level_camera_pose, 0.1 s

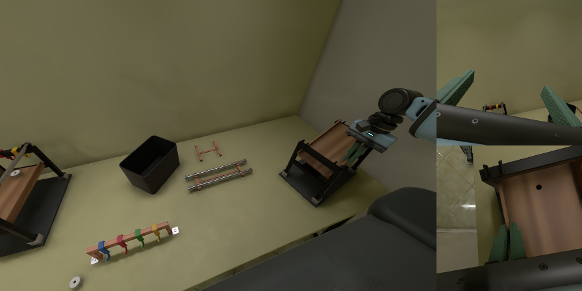R 453 445 398, -21 97 -11, -54 -2 84, 5. L -488 18 84, -23 7 97, 91 37 19, 110. Base. Head -20 44. Camera 637, 0 70 72, 100 0 0
R613611350479597489446498584005 L378505271477507597591537519110 B500500500 E500500

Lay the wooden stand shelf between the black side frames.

R614615350470594482446498584000
